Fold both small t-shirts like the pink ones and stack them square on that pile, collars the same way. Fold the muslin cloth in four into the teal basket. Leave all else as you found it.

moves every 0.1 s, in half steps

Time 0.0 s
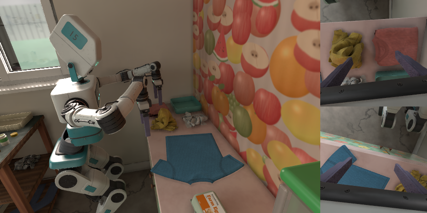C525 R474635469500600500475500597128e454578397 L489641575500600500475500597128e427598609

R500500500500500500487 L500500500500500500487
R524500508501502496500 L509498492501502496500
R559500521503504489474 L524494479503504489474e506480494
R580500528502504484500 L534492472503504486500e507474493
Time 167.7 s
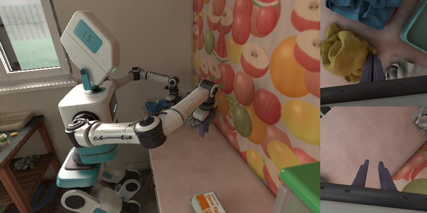C525 R547631443502596527567479571029e491580376 L517667558495600496571507571002e451589589

hold
L500500500
hold
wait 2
R499498493497506500503 L495464486501504496500e491478503
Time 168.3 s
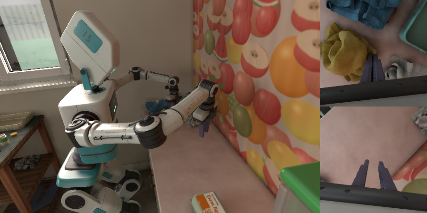C525 R547631443502596526567479571029e491580376 L516666558495600496571507570002e451589589

R497494486494510500506 L488428470504506493500
R496492482494512500500 L485414464506508494500
R496494482496514501507 L488418464506508494500
R495494483496514501500 L488426462504508496500
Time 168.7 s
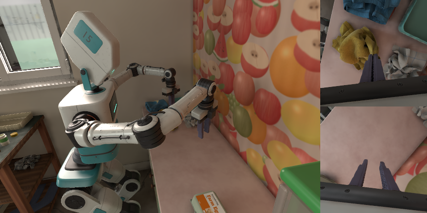C525 R546629439504597522574482565036e489579374 L514647550501600500575499566002e449582589

R489492483496514499500 L489430457503508497500
R489492483496516496500 L492432455503510497500e510466485
R490492481497516497504 L492434455503510497500e509462483
R489492483496516499500 L492434455503508497500
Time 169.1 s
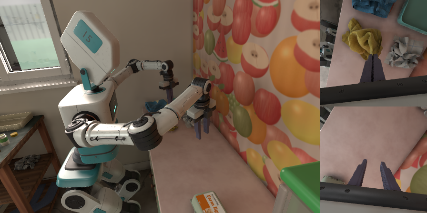C525 R544627435508598519581482556040e487577370 L512632540504600503579496561002e451574586

R488494481496516499500 L492434455503508497500
R488494481494518497500 L494440450501512496500
R486492480494520497503 L497446448503514494500
R486492483494520497500 L498448446503516494500
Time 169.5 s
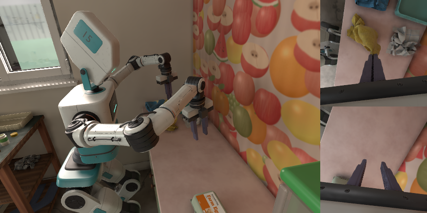C525 R541626431513598513588482544043e485576366 L510619529508600505584491553002e454568581

R486492480493520498500 L498448446503516494500
R486492480493520498500 L498448446503516494500e513464465
R485492481494520497504 L500450445504516493500
R483494483496522499500 L501462435503518492500
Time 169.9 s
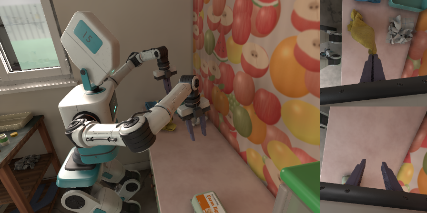C525 R537624426517598506594482531047e482574364 L510608517513599506590485542002e458560573

R482494484497522500503 L506474425503520492500
R482494484499522501500 L510478421503522492500
R482496484500520500500 L508478425502522493500e521476452
R487498490500512500500 L504488455500514494500
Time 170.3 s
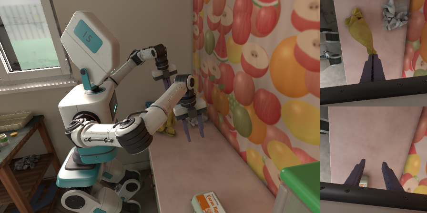C525 R534623423517598503597482516050e480572361 L512603500519598506594480527002e463555562

R496498499500504500500 L502496487
R500500503
hold
hold
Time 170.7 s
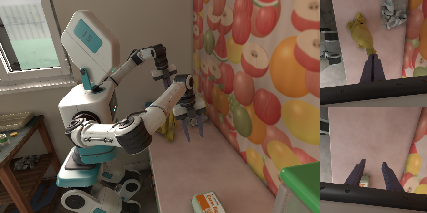C525 R533623423517598503597482515050e480572361 L512603500520598505594479526002e463554561

hold
R500494500 L500494500
R500482500e499480501 L500482500e500482497
R500470500e497464500 L500470500e500468500
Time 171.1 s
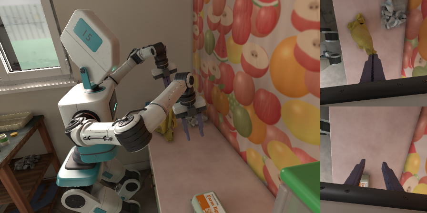C525 R533620423517598503597483515050e480570361 L512600500520598505594479526002e463553561

R500460500e500458500 L500460500e500460500
R500454500e500458500 L500454500e500458497
R500450500e500458503 L500450500e500456497
R500456500e500458500 L500456500e500458497
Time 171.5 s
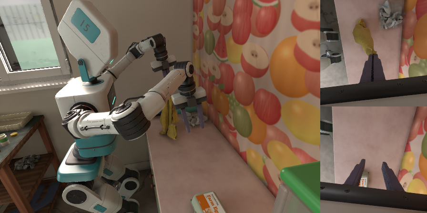C525 R533609423517598503597482515050e480561361 L512590500520598505594479526002e463544560

R500460500e500460500 L500460500e500460500
R500462500e500460500 L500460500e500460500
R500460500e500460500 L500460500e500460500
R500462500e500462500 L500462500e500460500
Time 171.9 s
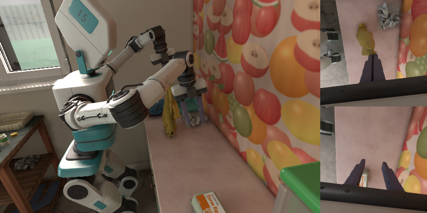C525 R533600423517598503597482515050e480552361 L512581500520598505594479526002e463535560

R500462500e500462500 L500462500e500460500
R500462500e500460500 L500460500e500460500
R500462500e500460500 L499460501e500460500
R500460500e500460500 L499460501e500460500
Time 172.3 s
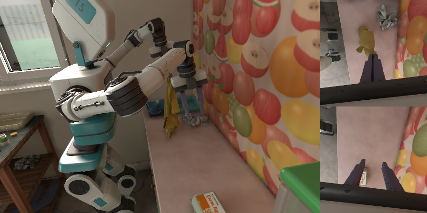C525 R533592423517598503597483515050e480543361 L512572500520598505594479526002e463526561

R500460500e500460500 L500460500e501460499
R500460500e500460500 L500460500e501460499
R500462500e500462500 L500462500e501460499
R500466500e499462499 L500466500e500462500
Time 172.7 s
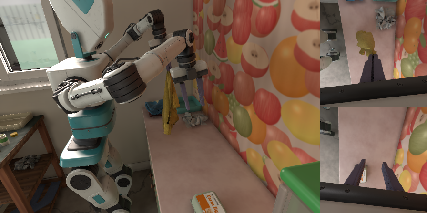C525 R533583423517598503597483515050e480534361 L512563500520598505594479526002e463517561

R500474500e500466497 L500474500e501466501
R500484500e500480497 L500484500e501478501
hold
hold
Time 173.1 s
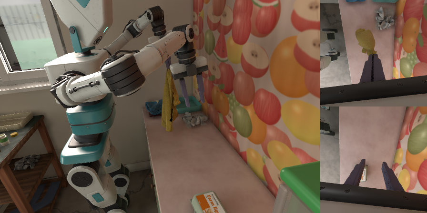C525 R533581423517598503597483515050e480529361 L512561500520598505594479526002e463512561

hold
hold
hold
hold
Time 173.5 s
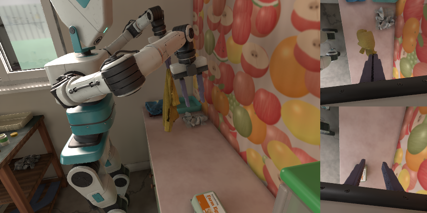C525 R533580423517598503597482515050e480529361 L512560500520598505594479526002e463512561

hold
hold
hold
hold
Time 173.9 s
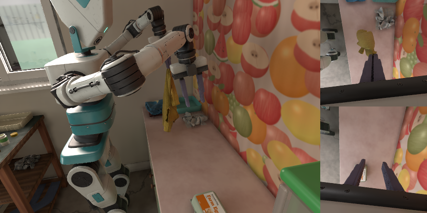C525 R533580423517598503597482515050e480529361 L512560500520598505594479526002e463512561

hold
hold
hold
hold
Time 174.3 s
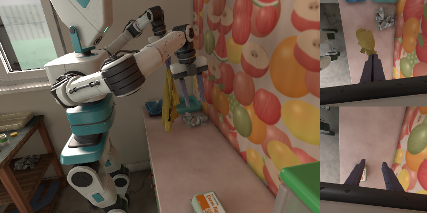C525 R533580423517598503597482515050e480529361 L512560500520598505594479526002e463512561

hold
hold
hold
hold
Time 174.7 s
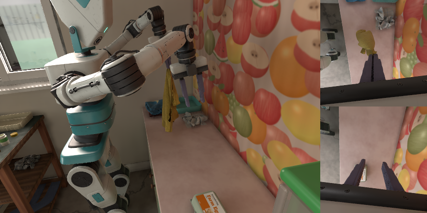C525 R533580423517598503597482515050e480529361 L512560500520598505594479526002e463512561

hold
hold
hold
hold
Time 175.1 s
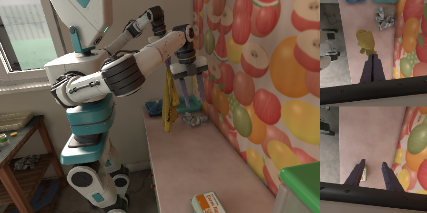C525 R533580423517598503597482515050e480529361 L512560500520598505594479526002e463512561

hold
hold
hold
hold
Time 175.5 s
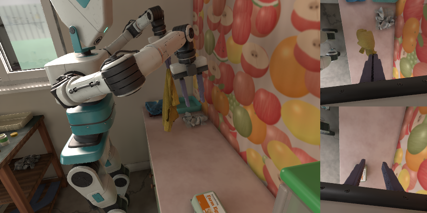C525 R533580423517598503597482515050e480529361 L512560500520598505594479526002e463512561

hold
hold
R501518513513496504500
R504536524525492509504
R505544528531490512500
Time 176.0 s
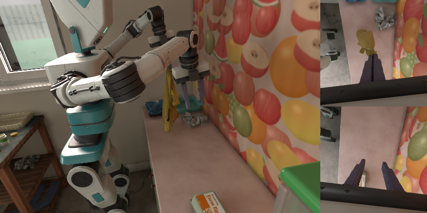C525 R534585427513598515597485517050e480533359 L512560500520598505594479526002e463512561

R505542528531490512506
R505540528530490510500
R504540530530490510500
R504540530530490510500
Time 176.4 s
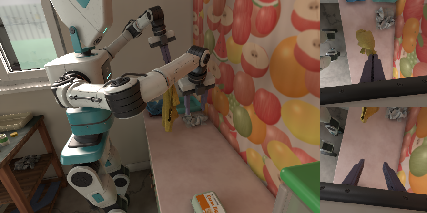C525 R535595433502593538597489522056e480542356 L512560500520598505594479526002e463512561

R504538527531490509504
R504538527530490510500
R504538527531490512500
R502536531532490513500
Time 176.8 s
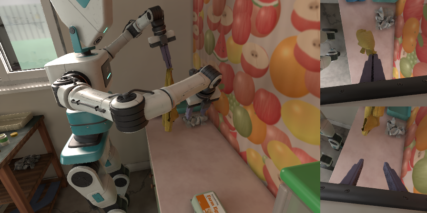C525 R536603439490581558596492527060e481552357 L512560500520598505594479526002e463512561

R501534533531492515500
R499534534531492515500
R499534534532492516500
R501534533531492518500
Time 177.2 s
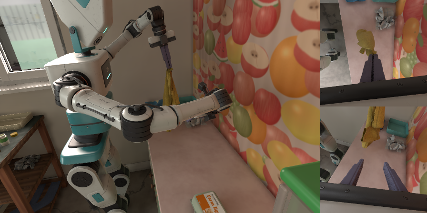C525 R536611447477562575595497532060e484563362 L512560500520598505594479526002e463512561

R501534533529492516500
R501534533531492515500
R499530528528494515500
R500518517517496509500
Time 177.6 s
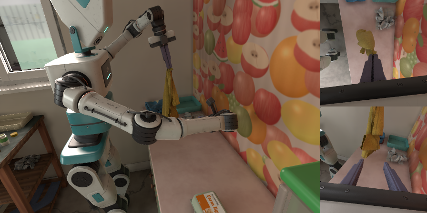C525 R536618453466542584593500537060e488575374 L512560500520598505594479526002e463512561

R501506504506500503500
hold
R500500500
hold
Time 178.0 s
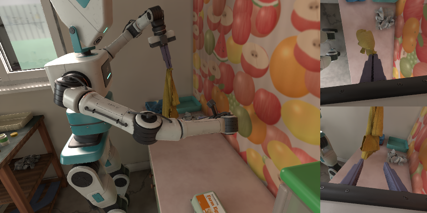C525 R536618453466540585593500537060e488576375 L512560500520598505594479526002e463512561

hold
R501500499
hold
hold
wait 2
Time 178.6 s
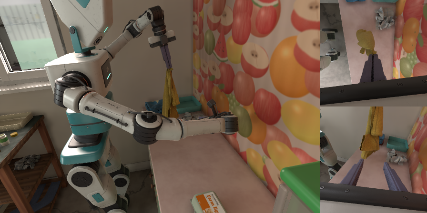C525 R536618453466541585593500537060e488576376 L512560500520598505594479526002e463512561

R483506505506512500500
R466512511508524500500e446518413
R455514508510528502500e437516408
R453514509511530503500
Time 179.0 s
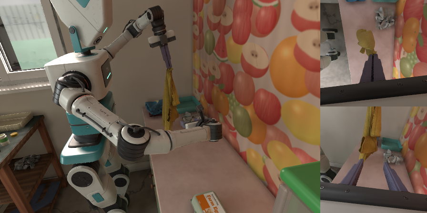C525 R529620455481535592598499520060e479579361 L512560500520598505594479526002e463512561

R455514510511530503500
R457512511513528502500
R457514508511528500500
R457514511510530502500
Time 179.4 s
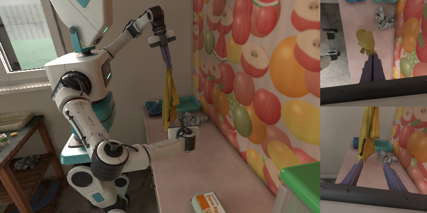C525 R519624457503528596600499498060e464582348 L512560500520598505594479526002e463512561

R457514525510530502500
R454518539510530499500 L500500500
R454518544509532497500
R454518544507532499500
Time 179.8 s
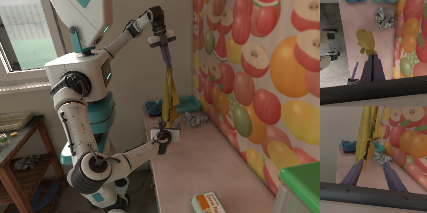C525 R509627466526521594596499474060e452588344 L512560500520598505594479526002e463512561

R454518544507530499500
R460518542506528497500
R484514541504518499500
R509512541
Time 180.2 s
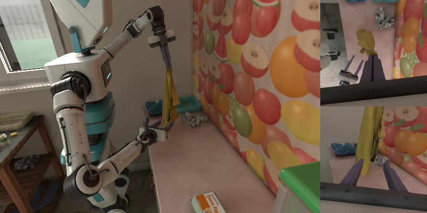C525 R503630475541517589591500458060e441602349 L512560500520598505594479526002e463512561

R520510544500502500500
R520510544
R519510543
R518508539
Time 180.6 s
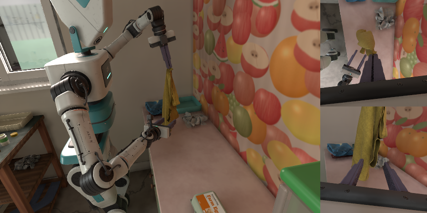C525 R507633485542517589590500457060e449606357 L512560500520598505594479526002e463512561

R512504524
hold
hold
hold
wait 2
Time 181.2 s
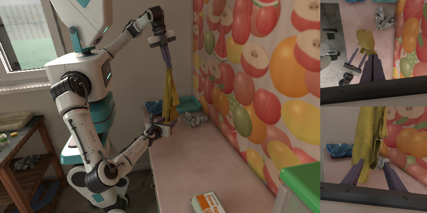C525 R508633487542517589590500457060e451607359 L512560500520598505594479526002e463512561

hold
R500500500500500500485
R500500500500500500470
hold
R499500499500500500460
R499500499500500500460
R500500500500500500460
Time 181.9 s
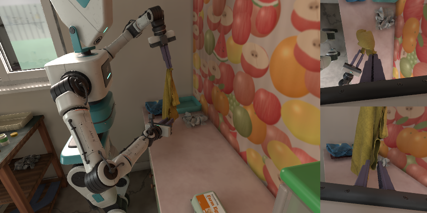C525 R508633487542517589590500457020e451607359 L512560500520598505594479526002e463512561

R500500500500500500478
hold
hold
hold
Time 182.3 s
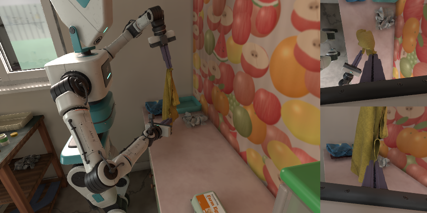C525 R508633487542517589590500457003e451607359 L512560500520598505594479526002e463512561

hold
hold
hold
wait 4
R500498497499498501500
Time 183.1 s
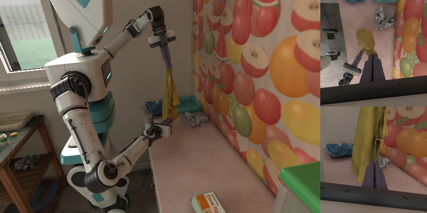C525 R508633487542517589591500458003e451607359 L512560500520598505594479526002e463512561

R499484479493492504500 L497500500496502499500
R495472457486486505500 L497500500492504497500
R494468448483482505500 L496502501489506497500
R495468449484482507500 L496502501490506498500
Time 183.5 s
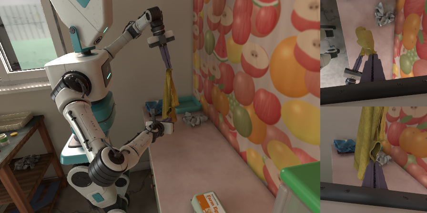C525 R508627478532528591594499467003e461589350 L511561500522597498595479525002e462514565

R495470452484484507500 L496500501490504498500
R495470452484484507500 L497500500490504498500
R498468458484486504500 L497502500490506498500
R504466463483488503500 L497504500492504497500
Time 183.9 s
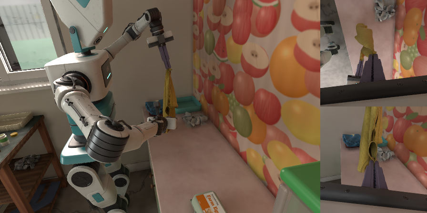C525 R507620468521539589597500477003e467564344 L510561500523597490595479523002e460517570

R505464468483488503500 L497504500492504497500
R508464468483488503500e506404503 L496504501490504498500
R508456462479488504500e497406508 L494504500487504498500
R511448454474486502500e486408505 L493506498486506497500
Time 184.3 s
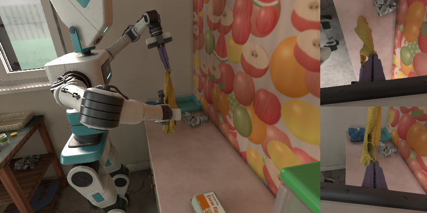C525 R508611459512552584599500486003e468543345 L509562500525595481595479522002e458520574

R509442446472482502500e479420504 L492506500485508495500
R511438442470482504500e476446498 L492506500483508497500
R511432448467484501500e480466497 L492510500483506497500
R509428458468486495500e487474501 L493514498483506497500
